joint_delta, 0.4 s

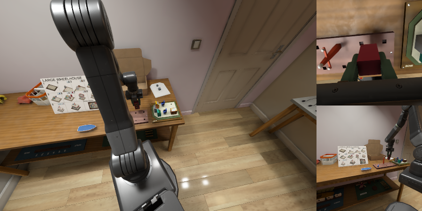R joints 14 33 104 0 43 7, 435 -162 126, 0 0 -100, -36 -93 0, 34. Torso joints 478. Base. Camera -101 -39 716, 56 -33 -76, -50 -87 0

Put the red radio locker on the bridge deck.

R643499434498568359466 B500500500
